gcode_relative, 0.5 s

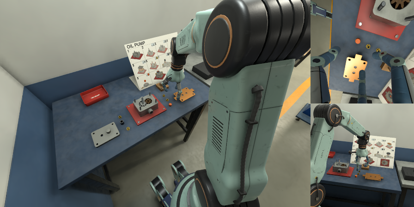R 407 -193 96, 0 0 -100, 97 -23 0, 76, tips 0 -66 147, 32 18 147, -31 18 147. Camera 47 167 554, 55 -36 -76, -55 -84 0

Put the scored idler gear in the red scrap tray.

G91 G1 X11.9 Y53.8 Z22.8 A0.6 B0.1 C-5.5 S40.7
M100 (thumb) 0.0 19.6 -1.1
M100 (index) -14.0 -8.0 -4.8
M100 (middle) 14.1 -7.8 -4.8
